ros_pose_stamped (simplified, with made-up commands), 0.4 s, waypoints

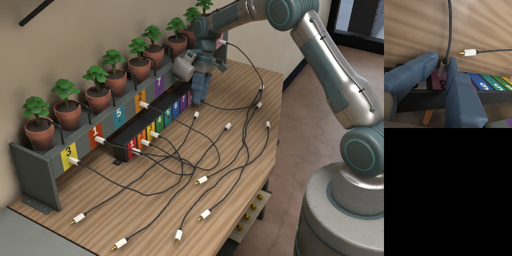R 630 -184 33, 0 28 -96, 0 96 28, 20. Base. Camera -8 1009 886, 39 -71 -58, -87 -49 1
pose: {position: {x: 0.6304, y: -0.1836, z: 0.0326}, orientation: {x: 0.000, y: 0.990, z: 0.143, w: 0.000}}
gripper: {position: 0.0203}
base: {forward: 0.0000, left: 0.0000, turn_left: 0.000}

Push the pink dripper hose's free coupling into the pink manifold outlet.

pose: {position: {x: 0.6187, y: -0.1845, z: 0.0549}, orientation: {x: 0.042, y: 0.989, z: 0.144, w: -0.013}}
base: {forward: -0.0001, left: 0.0000, turn_left: 0.000}
